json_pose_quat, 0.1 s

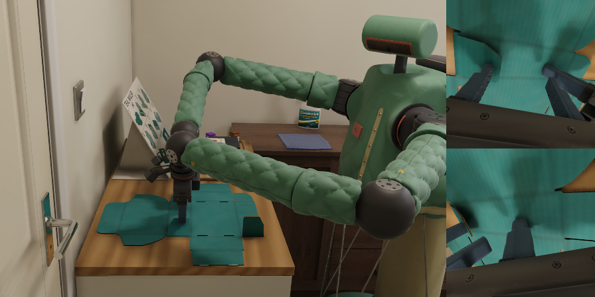R 779 86 15, 9 42 -90, -18 -88 -43, 0. L 796 158 47, -7 -33 -94, -19 -92 34, 80. Camera 1033 1337 647, -27 -90 -33, -96 27 4
{"right": {"position": [0.779, 0.086, 0.015], "rotation": [0.220, -0.970, 0.099, -0.023], "gripper": 0.000}, "left": {"position": [0.796, 0.158, 0.047], "rotation": [0.169, 0.980, -0.101, -0.020], "gripper": 0.080}}

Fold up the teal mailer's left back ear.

{"right": {"position": [0.779, 0.086, 0.004], "rotation": [0.216, -0.971, 0.099, -0.022]}, "left": {"position": [0.794, 0.155, 0.037], "rotation": [0.171, 0.980, -0.102, -0.019]}}
